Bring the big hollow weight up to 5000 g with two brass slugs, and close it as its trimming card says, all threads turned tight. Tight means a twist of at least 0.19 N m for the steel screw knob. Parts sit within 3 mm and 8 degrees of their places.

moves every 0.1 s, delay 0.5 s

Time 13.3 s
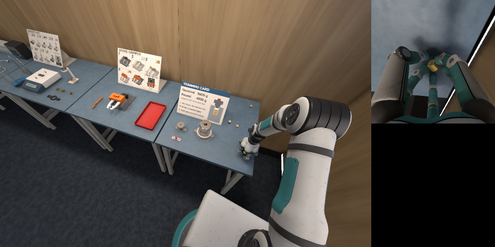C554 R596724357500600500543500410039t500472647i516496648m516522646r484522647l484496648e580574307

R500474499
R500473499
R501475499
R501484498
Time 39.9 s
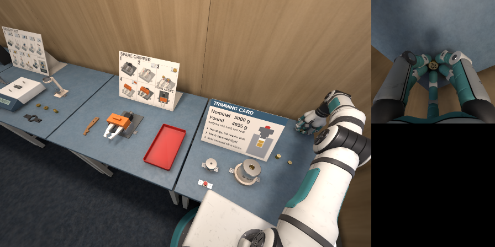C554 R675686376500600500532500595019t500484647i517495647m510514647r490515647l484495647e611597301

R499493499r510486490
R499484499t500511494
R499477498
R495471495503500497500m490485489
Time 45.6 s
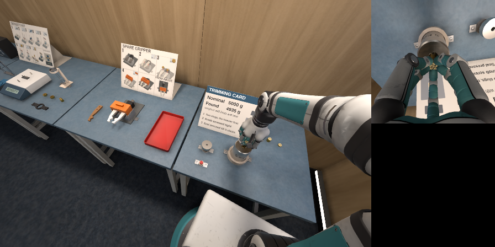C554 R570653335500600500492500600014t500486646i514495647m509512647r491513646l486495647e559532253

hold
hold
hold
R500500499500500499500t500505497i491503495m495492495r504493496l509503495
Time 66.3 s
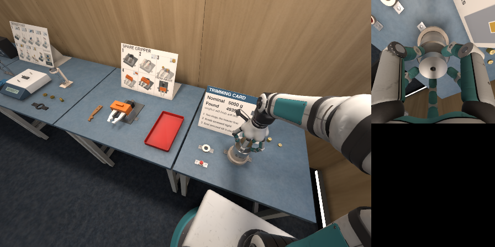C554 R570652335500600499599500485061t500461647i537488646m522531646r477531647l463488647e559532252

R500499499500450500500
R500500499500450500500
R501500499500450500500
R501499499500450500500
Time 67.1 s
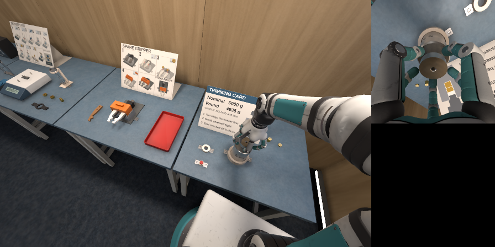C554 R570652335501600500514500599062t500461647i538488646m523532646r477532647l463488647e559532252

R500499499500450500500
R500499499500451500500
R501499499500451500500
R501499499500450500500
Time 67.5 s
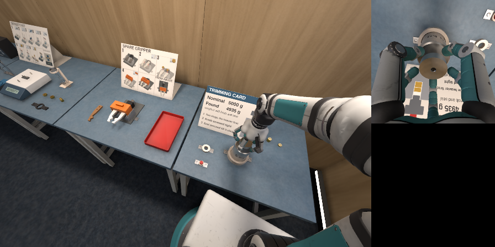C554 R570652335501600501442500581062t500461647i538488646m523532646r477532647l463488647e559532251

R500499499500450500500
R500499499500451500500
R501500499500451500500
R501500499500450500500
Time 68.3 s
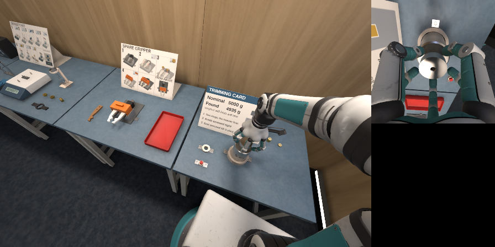C554 R570652335500600500423500437062t500461647i538488646m523532646r477532647l463488647e559532252

hold
hold
R500499499501502500500t500502500i498501500m499499500r501498500l502501500
Rt500506500i495502500m497496500r503496500l505502500
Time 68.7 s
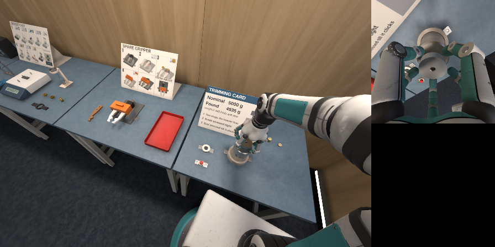C554 R570652335499600500464499407062t500461647i538488646m523532646r477532647l463488647e559532252

R501499498500502500500t500509500i492503500m495493500r505493500l508503500
R501499499500505500500t500505500i491503500m494492500r503496500l505501500
R500500499500513500500t500500499i495501500m497496500r503496500l505501500
R500500498500523500500t500504499i497501499m498497499r503496499l504501499
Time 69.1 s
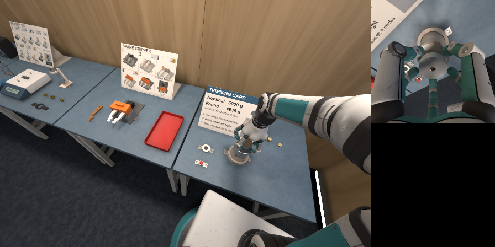C554 R570652335499600500464500407062t500461647i538488646m523532646r477531647l463488647e559532252

R501500499500535500500t500511496i489504495m493491495r508489495l513504495
R501500499500545500500t500517493i480507490m488484491r512483490l521507490
R501500499500549500500t500518492i478507489m486482489r514480488l523507489
R501499499500550500500
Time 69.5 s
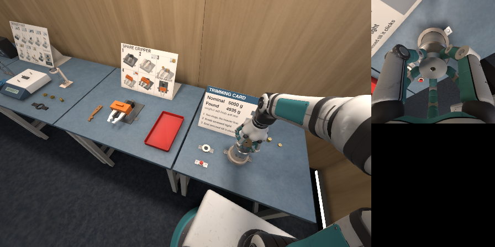C554 R570652335499600500454500411051t500466647i531490647m519527647r480527647l468490647e559532252

R500499499500550500500r514481489
R500499499500550500500l522506490
R501499499500550500500
R501499499500549500500
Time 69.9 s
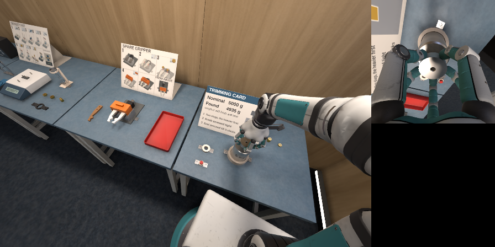C554 R570652335499600501410500456048t500468646i530490646m519526646r481526646l469491646e559532251

R501499499500549500500
R501499499500550500500
R501499499500550500500
R501499499500549500500
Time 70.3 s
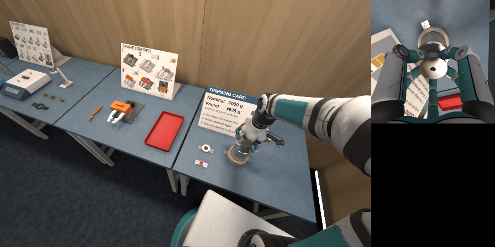C554 R570652335500600501405500531048t500469646i530491646m519526646r481526646l470491646e559532251

R501499499500549500500
R501499499500550500500
R501500499500550500500
R501500499500551500500
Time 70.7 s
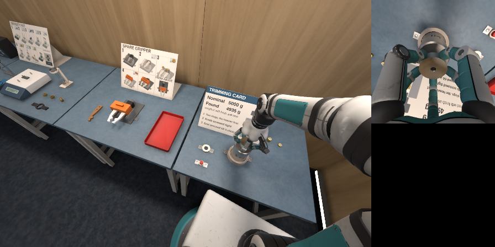C554 R570652335501600501453500588048t500469646i530490646m519526646r481526646l470491646e559532251

R501499498500552500500
R501499498500552500500
R501500499500552500500
R501500498500552500500
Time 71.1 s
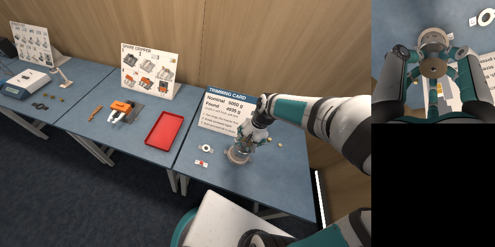C554 R570652335501600500527500596047t500468646i530490646m519525646r481526646l470491646e559532252

R501499498500552500500
R501499498500552500500
R501500498500552500500i479508490r513481489l521505490
R501500498500552500500
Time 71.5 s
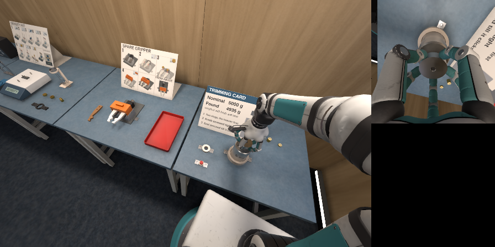C554 R570652335501600499588500548047t500468646i530490646m519525646r481526646l470491646e559532252

R501499498500552500500
R501499498500552500500
R501500498500553500500
R501500498500553500500
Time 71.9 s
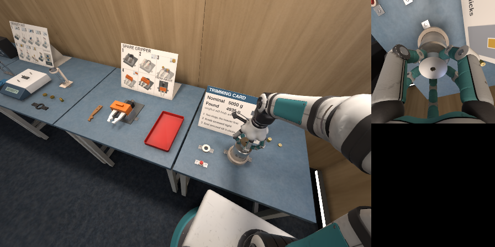C554 R570652335500600499595500470047t500468646i530490646m519525646r481526646l470491646e559532252

R501499498500544500500
R501499498500523500500
hold
hold
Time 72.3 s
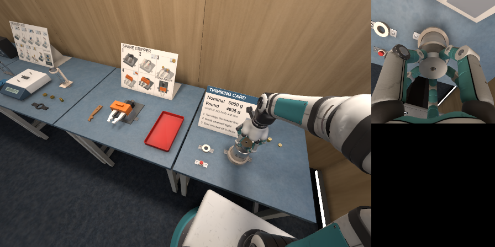C554 R570652335499600500544500410047t500468646i530490646m518525646r481526646l470490646e559532252

R501499498500501500500t500514495i482506492m488485492r512484492l519505492
R501499498500502500500t500506498i492502497m495494497r505493497l508502497
Rt500500499i500500501m500500501r500500501l500500501
Rt500500499i501500500m500501500r500501500l499500500
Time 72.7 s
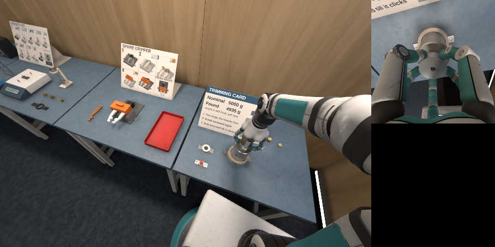C554 R570652335499600500505500400047t500468646i530491646m518525646r481525646l470490646e559532252

R500500499500497500500t500500499m500501500
R500500499500494500500t500500499i501500499m500501499r500500499l500500499
R501500499500486500500t500498500i502500499m501502499r499502499l499500499
R501500499500476500500t500495501i505498500m504504500r497505500l495499500
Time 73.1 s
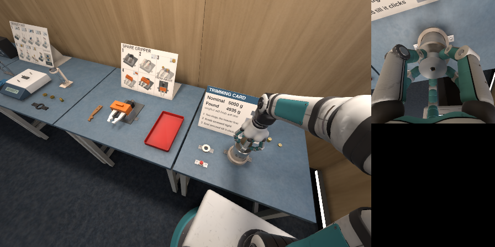C554 R570652335499600500503500400049t500467647i531490647m519526646r480526647l469490647e559532252

R500499499500464500500t500495500i505498500l494498500
R500499499500454500500t500497500
R500499499500451500500l498499500
R500499499500450500500
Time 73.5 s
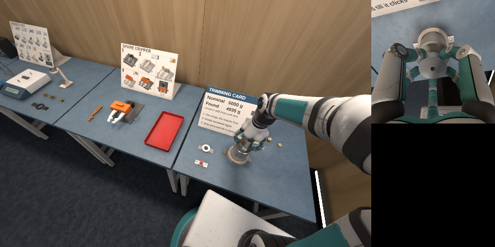C554 R570652335499600500514500401052t500465646i533490646m519528646r479527646l467489646e559532252

R501499499500449500500l501500500
R501499499500449500500
R500499499500450500500
R500499499500450501500
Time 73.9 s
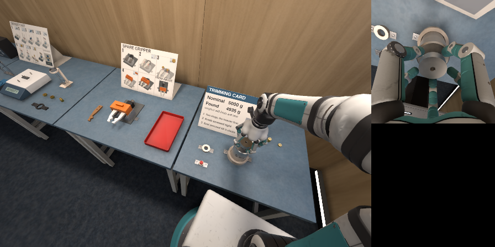C554 R570652335500600499571499430062t500461646i537488646m523531646r477532647l462488646e559532252

R500499499500450501500
R501500499500450500500
R501500499500449500500
R500499498500449500500
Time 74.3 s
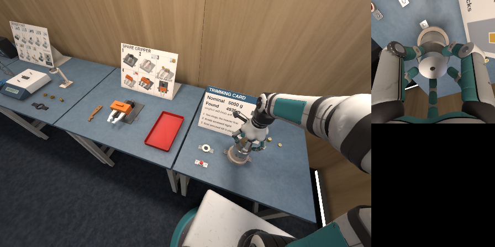C554 R570652335501600499600499500062t500461646i538488646m523531646r477532647l462488646e559532252

R500499498500450500500
R500499499500450500500
R501499499500449500500
R501499499500449500500
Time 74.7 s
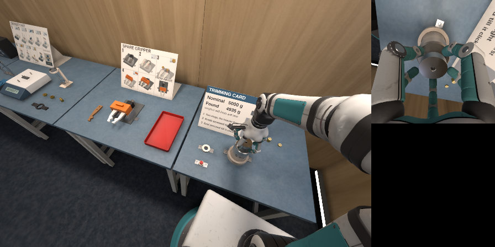C554 R570652335501600499563500577062t500461646i538488646m523531646r477532647l463488646e559532252

R501499499500456500500
R500499499500476500500
R500499499500493500500
hold
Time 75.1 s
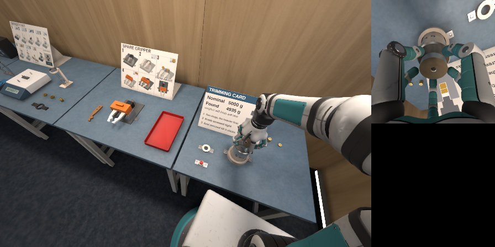C554 R570652335501600500500500600062t500461646i538488646m523531646r477532647l463488646e558532252

hold
R501500499500502500500t500502500i499500500m499499500r502498500l502501500
R501500499500503500500t500505500i495501500m497496500r504495500l505502500
R500499499t500508500i492503500m495493500r506493500l508503500
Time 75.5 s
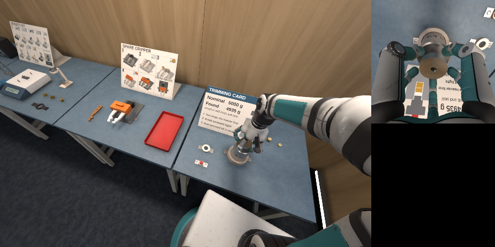C554 R570652335501600500460500592062t500461646i538488646m523531646r477532647l463488646e558532252

R500499499500504500500t500504500i490503500m495493500r503496500l506502500
R500499499500513500500t500504500i496501500m500501500l505501500
R501499499500523500500t500503499i498501499m497497499r503495498l504501499
R501499499501536500500t500509497i489504495m492489495r509488494l513504495
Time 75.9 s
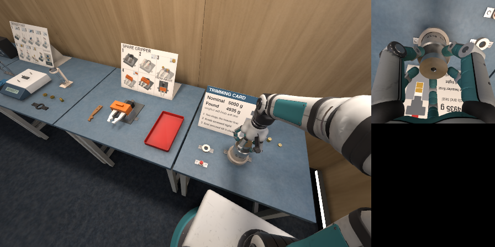C554 R570653335501600500462500592058t500463646i536488646m522530646r478530647l464488646e559532252

R501500499501547500500t500514494i481507491m486482490r513481490l520506490
R501499499500551500500t500516493i478508489m485481489r514480489l522507489
R500499499500551500500i479508490l521506490
R500499499500551500500
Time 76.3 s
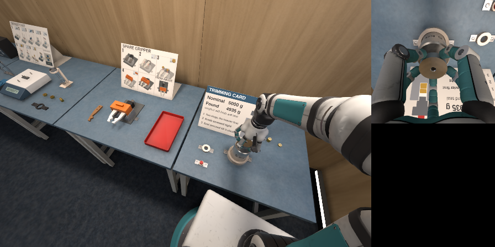C554 R570652335501600500481500598051t500467647i532489647m520528647r480527647l469490647e559532252

R501499498501552500500
R501499499501552500500
R501499499500551500500
R501499499500551500500
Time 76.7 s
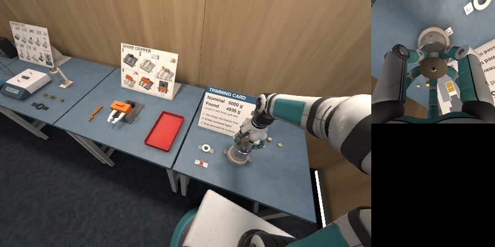C554 R570652335501600499553500585048t500468646i530489646m519526646r482526646l470491646e559532252

R501499499501552500500
R501499499501552500500
R501499499500550500500
R501499499500540500500
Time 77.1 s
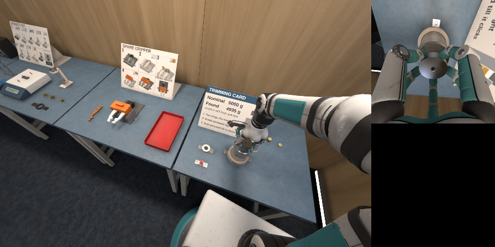C554 R570653335500600499599500512047t500468646i530489646m519526646r482525646l470490646e559532253

R501499499500530500500i480510490r512481490l521505490
R501499499500523500500
R501499499500519499500
R501499499500515499500
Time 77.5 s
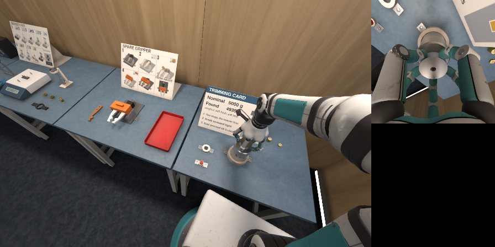C554 R570653335500600499584500446047t500468646i530489646m519526646r482526646l470491646e559532253

R501499499500512500500
R502499499500508500500i481513490m483484489r508479490l521501490
hold
Ri481515489m482485489r507478490l521500490
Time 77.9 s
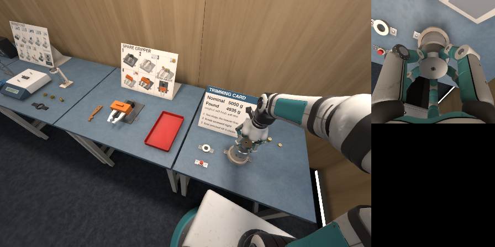C554 R570653335500600499556500417047t500468646i530488646m521525646r483526646l470492646e559532252

hold
Rt500512495i485511493m487488493r507485493l516502493
Rt500504498i495504498m495496498r502494498l506500498
R501498498t500499500i500499500m501500500r500501500l499500500
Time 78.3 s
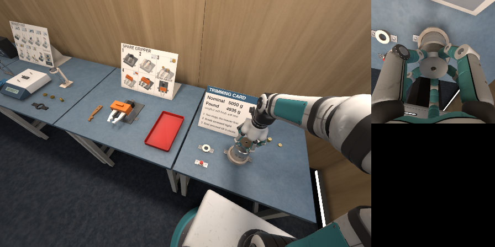C554 R570652335500600499550500413047t500468646i530488646m521525646r484526646l470492646e559532252

hold
Ri500501500m500501500r499500500
Rt500500499i501501500m500501500r499500500l500500499
R501498499t500498500i503501500m501503500r498502500l498499500
R501495499t500493500i507500500m503506500r495506500l493497500
R500490499t500492500i508500500m503507500r494506500l491495500
R500483499t500495500i505500500m502505500r495504500l494497500
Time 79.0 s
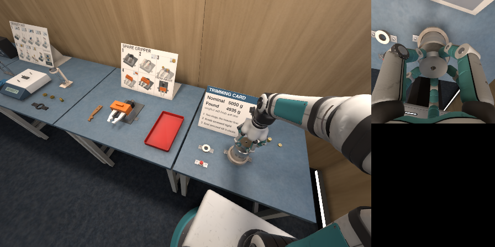C554 R570652335500600499549500413051t500466647i532486646m522526647r483528647l468492646e559532252

R497478498r497502500
R482477495501499500500r498501500
R465480492501498500500
R455491490500498500500m499501500
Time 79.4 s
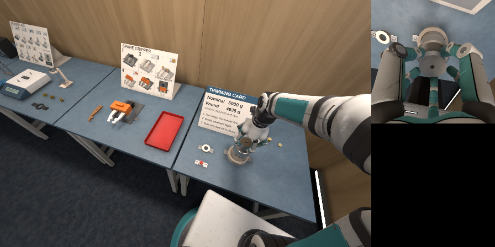C554 R570650335500600499549499413063t500459646i538487646m524531647r479532647l463489646e558532251

R451505489500498500500
R454519489500498501500
R459529490500498501500
R464537491500498501500
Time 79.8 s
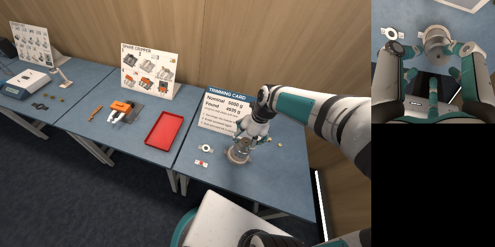C554 R562641334500600500550500413068t500458646i540487646m525533647r476534647l460487646e557531243

R467541492500498501500
R469543492500498501500
R471544492
R473542492500499501500
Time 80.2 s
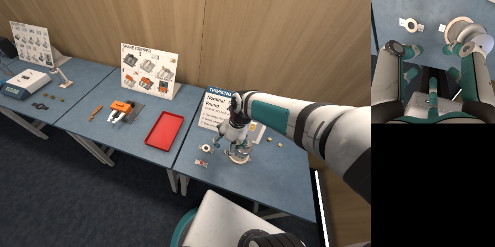C554 R540650329501600500553500415068t500458646i540487646m524534647r475534647l460488646e555531244

R477538492500498501500
R487523495
R497507498500500501500
hold
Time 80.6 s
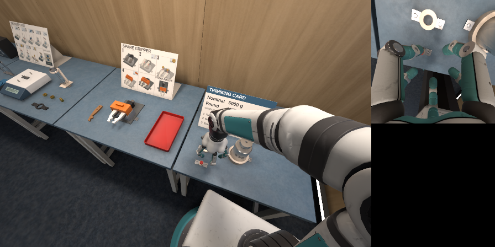C554 R527667326501600500555499416068t500458646i540487646m524534647r475534647l460488646e550534256

hold
hold
hold
hold
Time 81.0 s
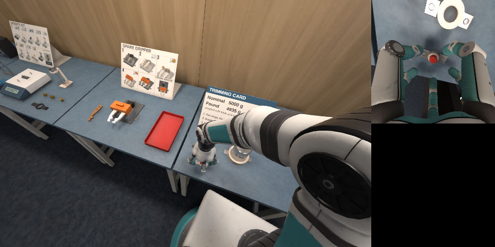C554 R521678324500600499556499417068t500458646i540487646m524534647r475534647l460488646e545536264

R501499500
hold
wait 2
R500506499t500503500i497501500m498497500r502497500l503500500
R501511499t500507500i494503500m496494500r504494500l506501500
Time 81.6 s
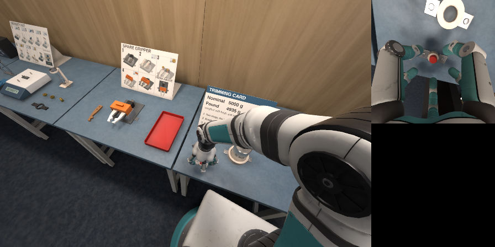C554 R521678324500600499556500417068t500458646i540487646m524534647r475534647l460488646e545536264

R501511499t500509500i491503500m494492500r506492500l509503500
R501508499t500510500i489504500m494491500r506491500l510503500
R500505499t500511500i489504500m493490500r507490500l511504500
R500503499t500511500i489504500m493490500r507490500l511504500
Rt500511500i489504500m493490500r507490500l511504500
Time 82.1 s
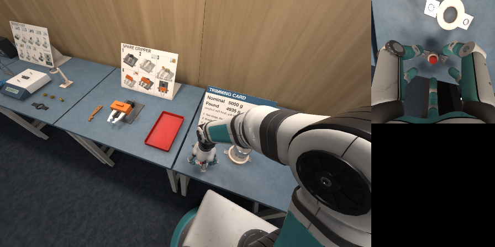C554 R521680324500600499556499417062t500461646i537488647m523532647r477532647l462488646e544537266

Rt500511500i489504500m493490500r507490500l511503500
Rt500510500i492502500m496495499r504495499l511503500
Rt500505500i494502499m496495499r504495499l505502500
Rt500501499i498500499m498498499r502498499l502501499
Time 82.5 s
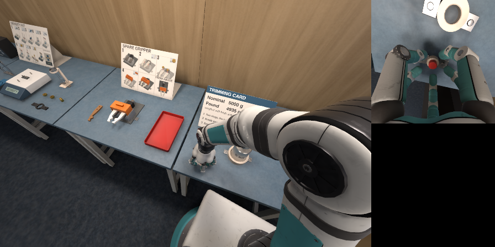C554 R521683324500600499556499417039t500473647i526492647m516522647r484522647l473491647e543538269

Rt500505497i493502496m494492496r505492496l506502496
Rt500509494i487504492m491487491r509487491l513504492
Rt500512493i484506490m489485489r511485489l516505490
R501496499
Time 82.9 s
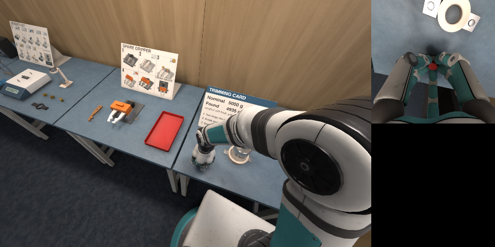C554 R521683324500600499556499417016t500485647i515495647m509513647r490513647l485495647e543538269

R501493499l514505491
R500489499i485505491
R500486499
R500482499
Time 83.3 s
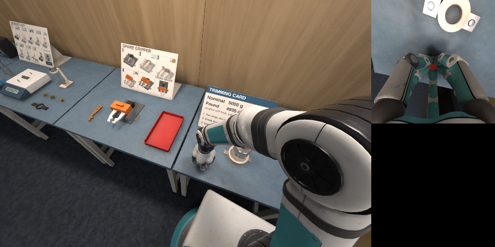C554 R521683324500600499556499417013t500486646i514495646m508512647r491512647l486495646e543538269

R502478500
R509474502
R516471504
R523467506501500500500
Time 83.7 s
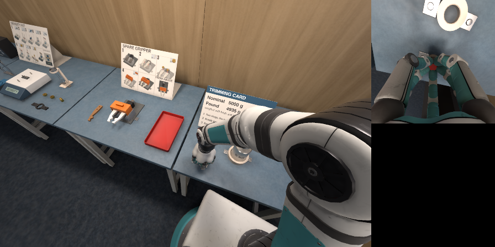C554 R521680324500600499556500417013t500486646i513496646m508512647r491512646l486495646e545537265

R529465507
R534465507
R537465508
R539466509
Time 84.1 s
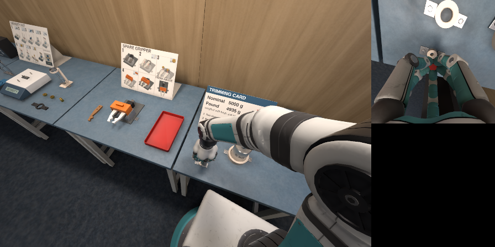C554 R524670325500600499556500417013t500486646i513496646m508512647r491512646l486495646e549534257

R540468508
R540471508
R540475508
R538482507499500499500
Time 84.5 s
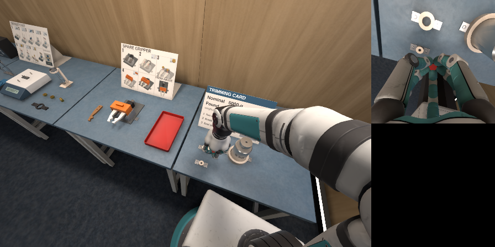C554 R537654329499600501556501417013t500486646i513496646m508512647r491512646l486495646e554531246

R534488506l513506492
R529494505
R523498503
R512499501500501500500
